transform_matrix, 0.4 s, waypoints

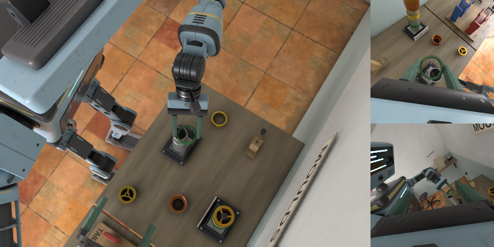R 392 -283 441, 7 99 -7, 89 -10 -44, 110. L 405 6 189, 21 -60 -77, -94 -35 2, 58. Camera 539 -296 1268, -13 29 -95, 92 39 -1
right matrix: 0.440 0.895 0.075 0.392 0.027 -0.096 0.995 -0.283 0.898 -0.436 -0.066 0.441; gripper: 0.110
left matrix: 0.277 -0.938 0.208 0.405 -0.720 -0.346 -0.602 0.006 0.637 0.017 -0.771 0.189; gripper: 0.058

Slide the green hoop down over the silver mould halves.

right matrix: 0.439 0.895 0.075 0.392 0.027 -0.097 0.995 -0.283 0.898 -0.435 -0.067 0.441
left matrix: 0.277 -0.939 0.203 0.381 -0.721 -0.343 -0.602 0.013 0.635 0.021 -0.772 0.174; gripper: 0.048
